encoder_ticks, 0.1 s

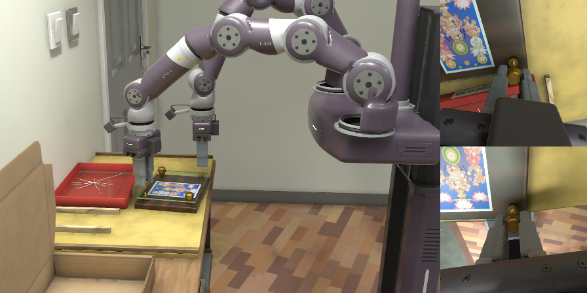R joints -16 33 33 89 -1 25 -166, 435 -81 86, -1 -1 -100, 4 -100 1, 20. L joints -13 60 18 53 0 50 166, 574 68 86, -1 0 -100, 46 89 0, 20. Torso joints 755. Base. Camera 347 1361 613, 3 -95 -32, -100 -3 1
1862,2429,2424,3061,2040,2332,164,20,1897,2726,2252,2648,2047,2620,3935,20,755,0,0,2048

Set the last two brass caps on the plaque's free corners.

1864,2450,2425,3046,2040,2325,163,0,1896,2735,2257,2647,2047,2607,3935,0,755,0,0,2048
